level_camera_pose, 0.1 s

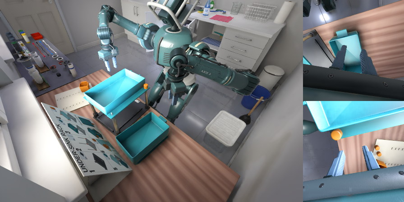R -251 490 783, 0 100 -1, -62 0 -78, 42. L 98 464 467, 1 100 0, 27 0 -96, 33. Base. Camera 742, 0 71 70, 100 0 0
R437623446500600499438500422042 L525616367501600500527500404033 B500500500

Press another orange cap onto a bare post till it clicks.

R426628445500600499438499422042 L524616367
